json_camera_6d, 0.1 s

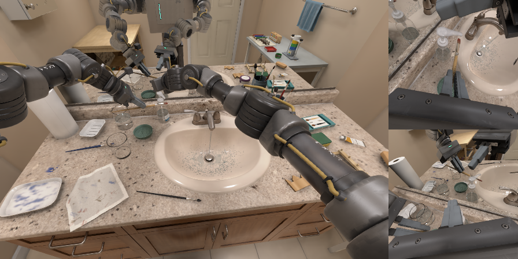R -165 -206 752, -53 -16 83, 80 -42 43, 0. L -230 -109 743, 54 38 75, 45 63 -64, 6. Base. Head -5 44. Camera 1462, 0 -71 -70
{"right": {"position": [-0.165, -0.206, 0.752], "rotation": [-0.279, -0.894, -0.349, 0.802, -0.417, 0.427], "gripper": 0.000}, "left": {"position": [-0.230, -0.109, 0.743], "rotation": [0.715, -0.679, -0.167, 0.445, 0.626, -0.640], "gripper": 0.006}, "base": [0.000, 0.000, 0.000], "head": [-0.079, 0.776]}

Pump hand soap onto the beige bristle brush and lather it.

{"right": {"position": [-0.165, -0.206, 0.752], "rotation": [-0.279, -0.894, -0.350, 0.802, -0.417, 0.427], "gripper": 0.000}, "left": {"position": [-0.230, -0.109, 0.743], "rotation": [0.715, -0.679, -0.167, 0.445, 0.627, -0.640], "gripper": 0.000}, "base": [0.000, 0.000, 0.000], "head": [-0.079, 0.776]}
